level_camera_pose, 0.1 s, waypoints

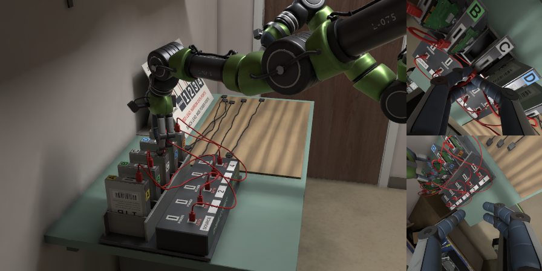R 144 367 1103, -33 92 -20, 70 38 60, 31, tips 0 -25 145, 12 24 147, -12 23 147. L -115 513 1025, 1 98 -20, -44 18 88, 0, tips 0 3 141, 12 -10 148, -12 1 140. Base. Camera 690, -1 43 90, 100 2 0
R536592526467592480570538560031t500500500i500500500m500500500 L471628506501598480456518588000t500500500i500500500m500500500 B500500500

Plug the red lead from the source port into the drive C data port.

R536592526467592480571539559032t500499500i500500501 L472629506501598480456519588000t500471479i500535479m500513492 B500501501
